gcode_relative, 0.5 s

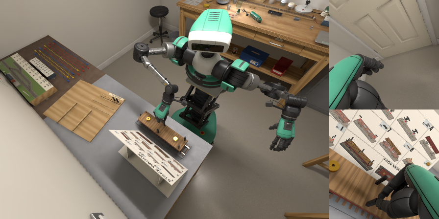R 503 5 983, 0 0 -100, 100 1 0, 0, tips 15 40 125, 17 53 126, 6 44 75, -10 40 66, -22 39 59. L 240 539 1029, 0 0 -100, -90 -43 1, 96, tips 15 12 123, 21 -106 124, 4 -106 125, -13 -107 122, -28 -104 102. Base. Camera 824 348 1826, -39 -39 -84, -65 76 -5

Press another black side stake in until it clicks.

T1 G91 G1 X-0.9 Y0.6 Z-13.9 A0.0 B0.0 C0.0 S0.6
T1 M100 (thumb) 1.0 7.4 -1.1
T1 M100 (index) 1.4 -7.3 -1.0
T1 M100 (middle) 0.8 0.1 -5.9
T1 M100 (ring) 0.1 1.0 -4.5
T1 M100 (little) 0.5 1.0 -4.5
